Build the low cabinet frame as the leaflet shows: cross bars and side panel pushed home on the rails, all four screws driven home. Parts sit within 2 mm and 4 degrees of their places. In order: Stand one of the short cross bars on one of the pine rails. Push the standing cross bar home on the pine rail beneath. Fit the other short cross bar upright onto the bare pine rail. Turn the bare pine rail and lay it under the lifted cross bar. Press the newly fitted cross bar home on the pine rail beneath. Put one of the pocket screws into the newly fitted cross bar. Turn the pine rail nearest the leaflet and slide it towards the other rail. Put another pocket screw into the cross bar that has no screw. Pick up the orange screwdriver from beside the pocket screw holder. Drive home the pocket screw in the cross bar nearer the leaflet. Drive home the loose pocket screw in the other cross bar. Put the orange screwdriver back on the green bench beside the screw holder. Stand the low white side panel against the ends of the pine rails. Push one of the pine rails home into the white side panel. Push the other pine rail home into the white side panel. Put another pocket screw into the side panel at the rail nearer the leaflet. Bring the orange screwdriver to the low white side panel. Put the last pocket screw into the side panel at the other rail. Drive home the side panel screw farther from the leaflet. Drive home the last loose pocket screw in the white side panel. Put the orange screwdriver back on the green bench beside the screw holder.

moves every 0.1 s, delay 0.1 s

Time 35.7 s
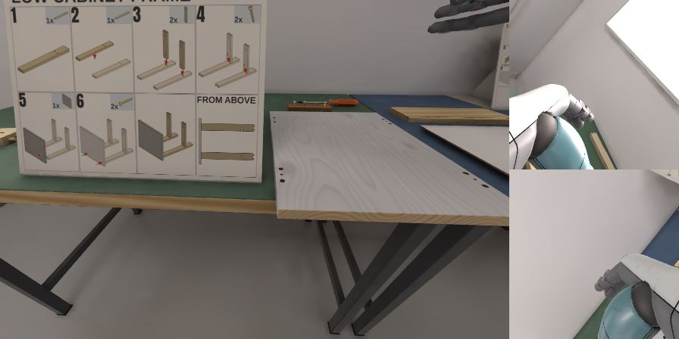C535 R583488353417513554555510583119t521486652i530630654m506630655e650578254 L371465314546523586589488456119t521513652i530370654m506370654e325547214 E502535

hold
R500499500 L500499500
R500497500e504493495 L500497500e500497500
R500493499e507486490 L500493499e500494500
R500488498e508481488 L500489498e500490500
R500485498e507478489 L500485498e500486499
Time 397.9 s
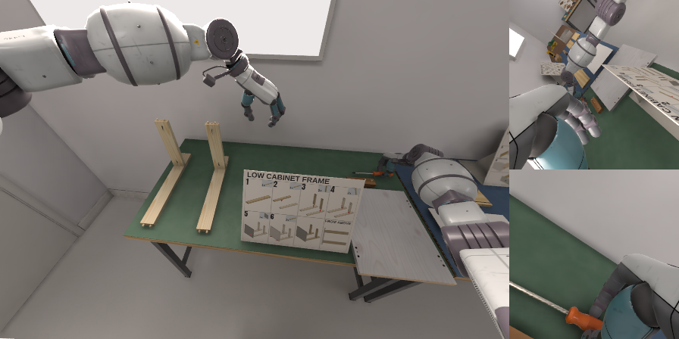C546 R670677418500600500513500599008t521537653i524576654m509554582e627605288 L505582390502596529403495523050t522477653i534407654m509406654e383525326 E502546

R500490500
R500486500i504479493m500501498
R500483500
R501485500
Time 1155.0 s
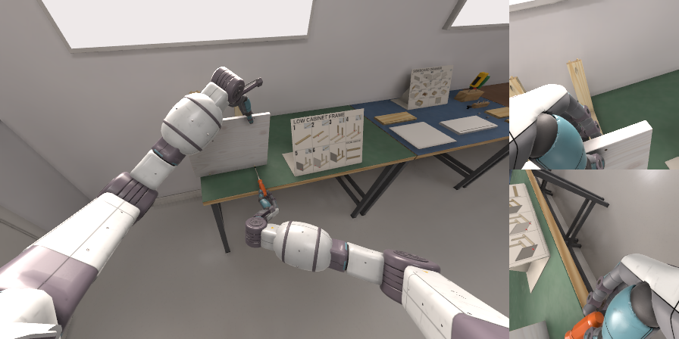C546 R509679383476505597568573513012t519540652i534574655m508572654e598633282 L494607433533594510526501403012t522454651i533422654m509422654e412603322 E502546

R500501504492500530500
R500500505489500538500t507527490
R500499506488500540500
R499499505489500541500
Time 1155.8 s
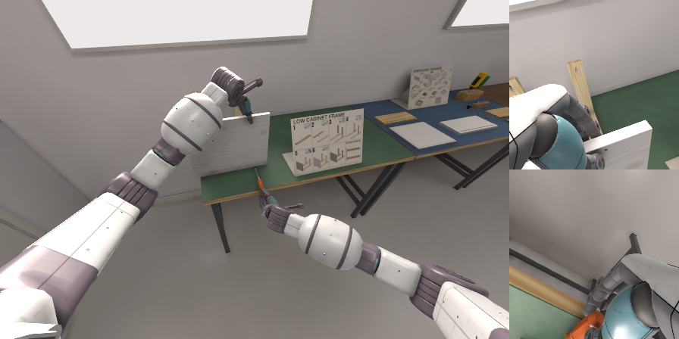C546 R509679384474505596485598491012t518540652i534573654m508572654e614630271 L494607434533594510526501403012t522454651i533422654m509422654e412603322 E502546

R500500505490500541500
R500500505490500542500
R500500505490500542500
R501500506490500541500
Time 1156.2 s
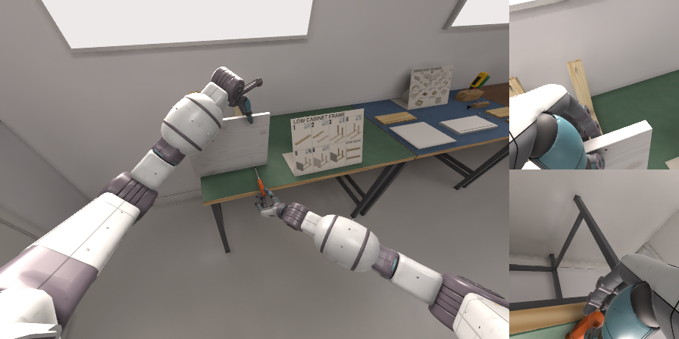C546 R509679384472504596435573478012t518540652i534574655m508572654e621628265 L494607434533594510526501403012t522454651i533422654m509422654e412603322 E502546

R501500506490500541500
R501500506490500541500
R501500506490500541500t510528490i496483493
R500501505490500541500e489497520
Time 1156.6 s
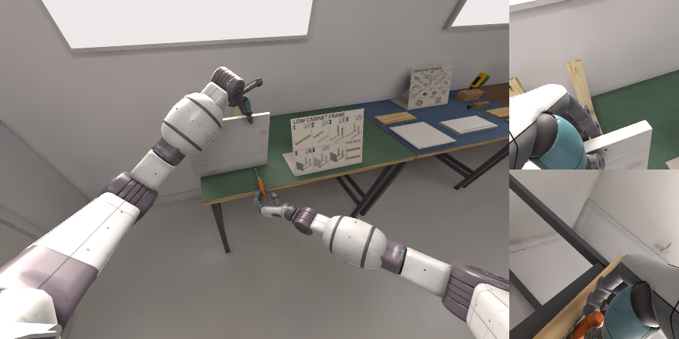C546 R510678384472502596407523472012t519540652i534574655m508572654e626621270 L494607434533594510526501403012t522454651i533422654m509422654e412603322 E502546

R499501505490501541500e482507514
R499501505490501541500
R499501505490501541500
R499501505490501541500
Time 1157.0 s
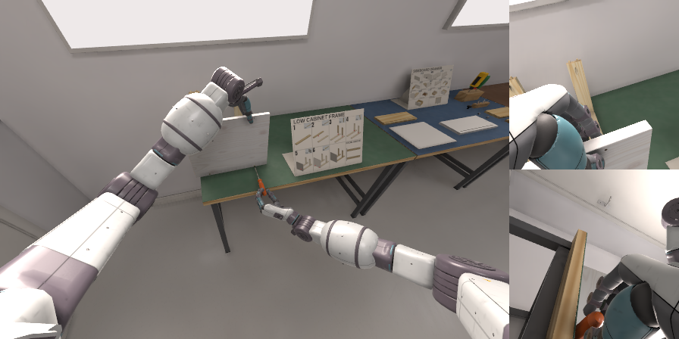C546 R510679384472502596410466474012t519540652i534574654m508572654e621623274 L494607434533594510526501403012t522454651i533422654m509422654e412603322 E502546

R498501504490502541500
R498501504490503541500e462527496
R498501504490503541500
R499501504490502541500
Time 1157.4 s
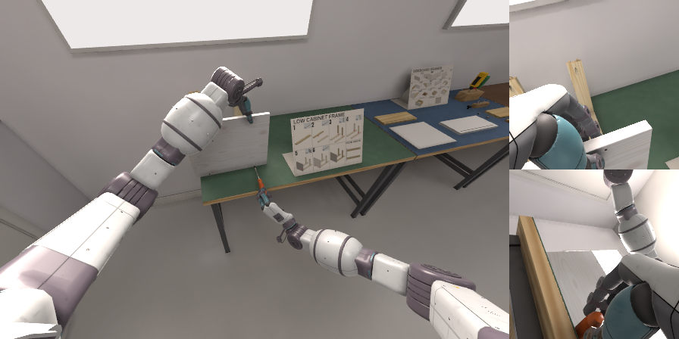C546 R510679384472501596442420484012t519540652i534574654m508572653e609633272 L494607434533594510526501403012t522454651i533422654m509422654e412603322 E502546

R498502504489502541500t511528490
R498502503489503541500e462523491
R498501503489503541500
R498502503489503541500
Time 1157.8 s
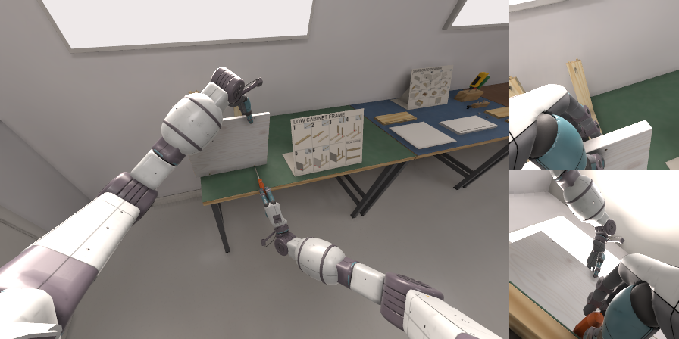C546 R510679385473501596493400499012t519540652i534574654m508571653e595642269 L494607434533594510526501403012t522454651i533422654m509422654e412603322 E502546

R498501503489503541500
R497501503489502541500e471515487
R498501503489502541500
R498501503488502541500
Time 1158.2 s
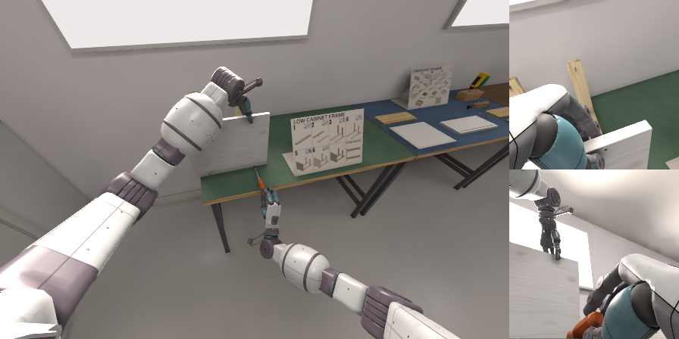C546 R510679385474501597547413514012t520540653i534574654m508571653e584649263 L494607434533594510526501403012t522454651i533422654m509422654e412603322 E502546

R497501503488502541500e480511484
R497501502488502541500 Lt500480492m500512495
R497501502488502541500
R497501502488502541500e487508483
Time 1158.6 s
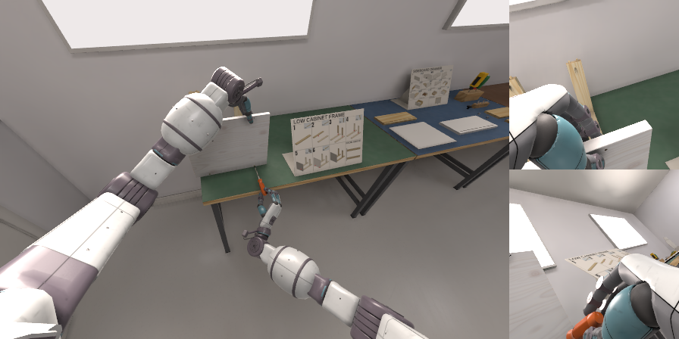C546 R510679385475502597586454523012t520540653i534574654m508571653e577653256 L494607434533594510526501403012t522454651i533422654m509422654e412603322 E502546

R497501502489502541500
R497500503489501541500
R497500502488501541500e493506483
R498500502488501541500
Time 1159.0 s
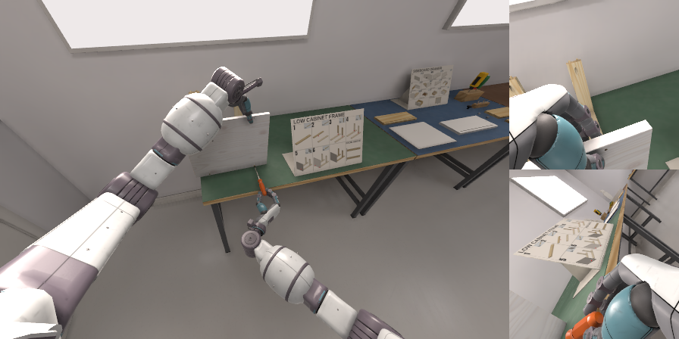C546 R510679385475502597596511525012t520540653i534574654m508571653e573656248 L494607434533594510526501403012t522454651i533422654m510422654e412603322 E502546

R497501502488501541500
R497501502489501541500e498503486
R497501502490500538500
R497501503493500525500
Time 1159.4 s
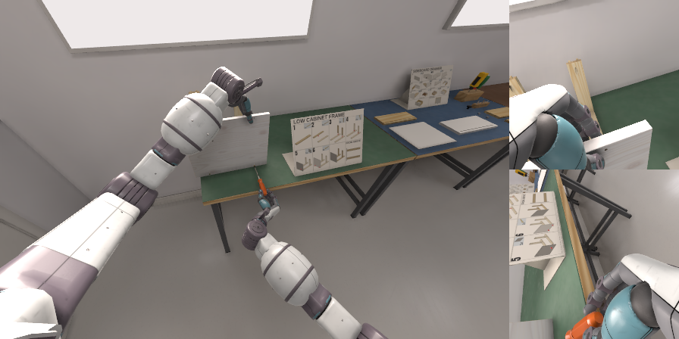C546 R510679385475503597575563518012t520540653i534574654m508571653e571658242 L494607434533594510526501403012t522454651i533422654m510422654e412603322 E502546

R498500502496499511500
hold
hold
hold
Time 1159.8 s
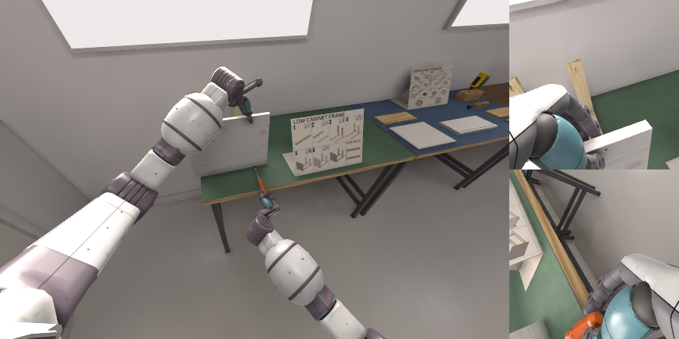C546 R510679385474503597559579513012t520540653i534574654m508571653e572658240 L494607434533594510526501403012t522454651i533422654m510422654e412603322 E502546

R499501502503499488500
R499502502507499476500t511529490i496481493
R498502501507499474500e499499509
R499502501505499481500t506522493i497485495m500494497
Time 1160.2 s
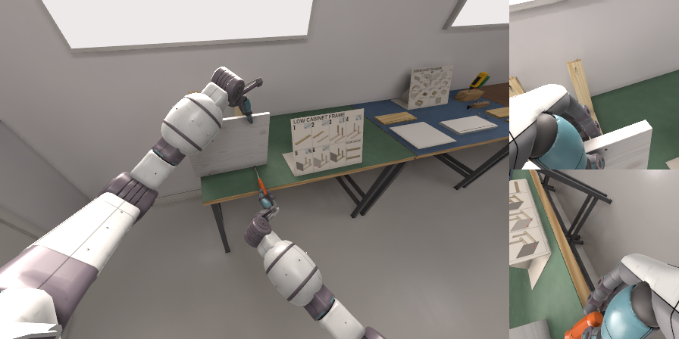C546 R510679385474503597571568517012t523540653i534575654m508569653e572658241 L494607434533594510526501403012t522454651i533422654m510422654e412603322 E502546

R500501501503499490500t500507498i500494498m500499500
R499501501t497500500i501499500m500502501
Rt497499500i501500500m500503501
Rm500503500
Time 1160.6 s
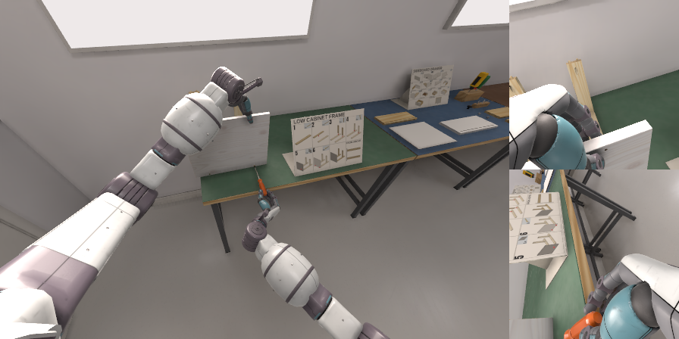C546 R510679384474503597582554521014t525538653i534576655m508569653e572658242 L494607433533594510526501403012t522454651i533422654m510422654e412603322 E502546

Rt498500499i499500499m500503500
Rt499498499i499502499m500504500
Rt499494499i499507499m500510500
Rt499490500i500511500m501513501
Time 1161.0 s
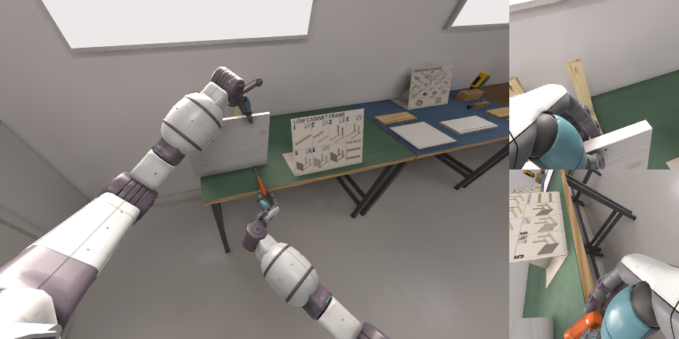C546 R509679385474503596581554521018t522537653i534577655m508573653e572658243 L494607433533594510526501403012t522454651i533422654m510422654e412603322 E502546

Rt499493500i500508500
Rt500497501m501506501
hold
Ri500499500m500501500
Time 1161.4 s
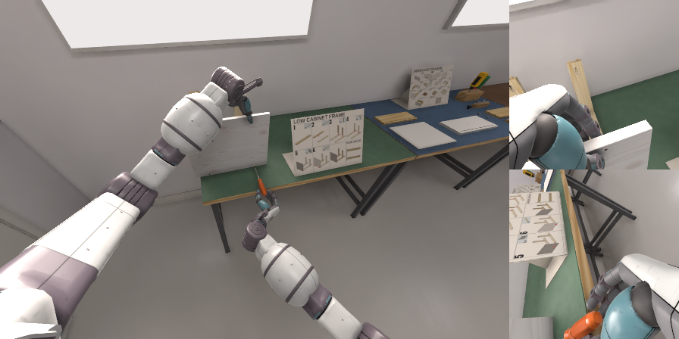C546 R509679385474503596581554521037t521529653i533587654m509585654e572658243 L494607433533594510526501403012t522454651i533422654m510422654e412603322 E502546

Rt500501500
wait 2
R502501496506500478500t500497500i500504500m500504500
R503501491511499456500t500496500e508496511
R503501488515498444500m500504500e515494516
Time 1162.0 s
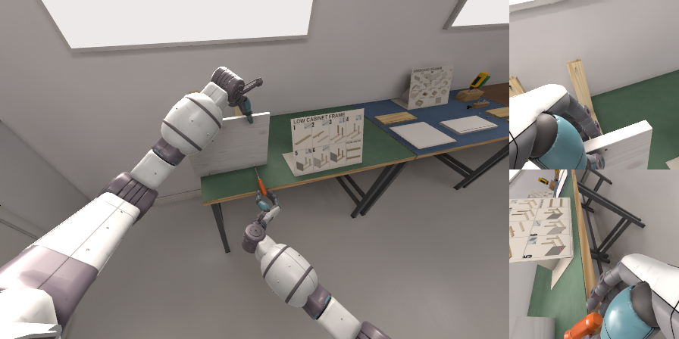C546 R510680384474503597590537523039t521528653i533588654m509588654e572658243 L494607434533594510526501403012t522454651i533422654m510422654e412603322 E502546

R504498489516497443500e519492519
R504500488516497443500e520491518
R504500490517497443500e523488519
R502500494517497443500e524486522
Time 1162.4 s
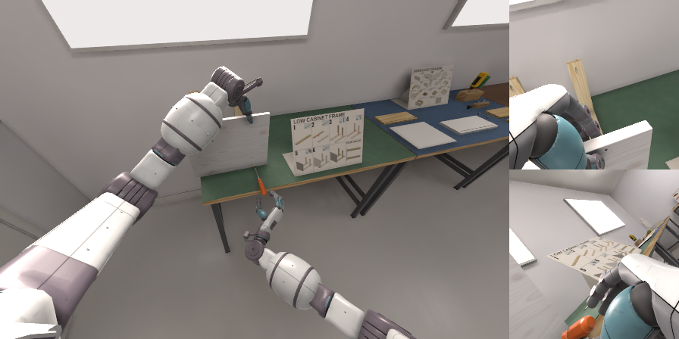C546 R511679378474504597587458525044t521525653i533590654m509590654e579655249 L494607433533594510526501403012t522454651i533422654m510422654e412603322 E502546

R501501498516497443500e527484524
R501500500516497443500
R501501501516497443500e536479523
R501501501516497443500
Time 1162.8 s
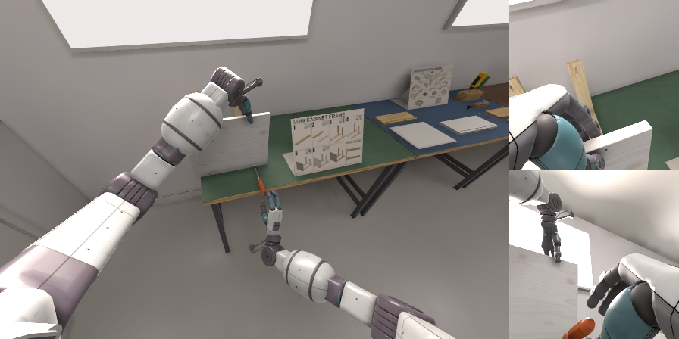C546 R511679377475503597530405511044t521525653i533590654m509590654e589649258 L494607434533594510526501403012t522454651i533422654m510422654e412603322 E502546

R501501501515497443500e545471520
R501500500515497442500
R501499501515497442500
R501501500515496442500e548463511
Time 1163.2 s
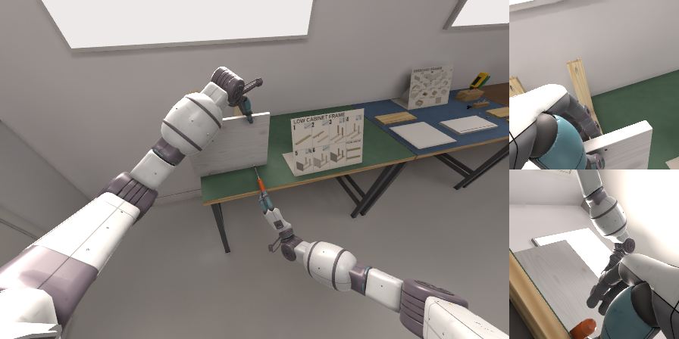C546 R511679377476502597453412490044t521525653i533590654m509590654e606639265 L494607433533594510526501403012t522455651i533422654m510422654e412603322 E502546

R501500500514496443500
R501500500514497443500e540466505 Lt501480493
R501500499514497443500
R501500500513497446500
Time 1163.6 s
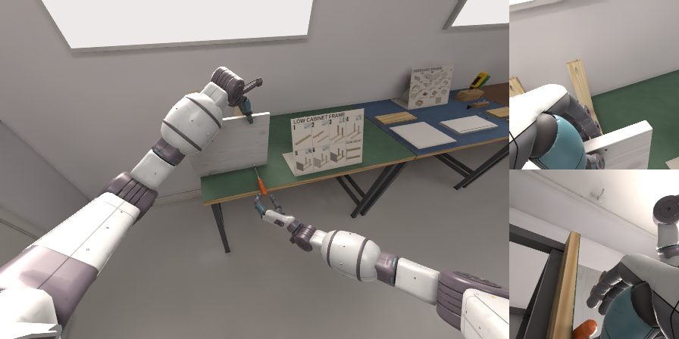C546 R511680377476501597406475477044t521525653i533590654m509590654e622626266 L494607433533594510526501403012t522455651i533422654m510422653e412603322 E502546

R500500499512498449500
R498500498511498452500
R499501498511498453500
R500500500512499452500
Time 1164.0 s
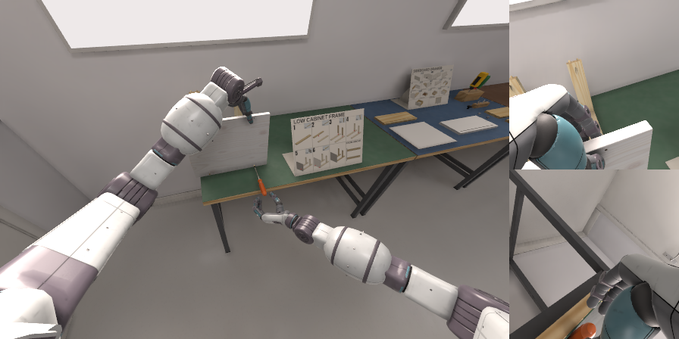C546 R511680377474501596414546476044t521525653i533590654m509590654e625628258 L494607433533594510526501403012t522455652i533422654m510422653e412603322 E502546

R501501501513500448500
R501501501514501445500e463528490
R501500501515501444500
R500500500515501444500
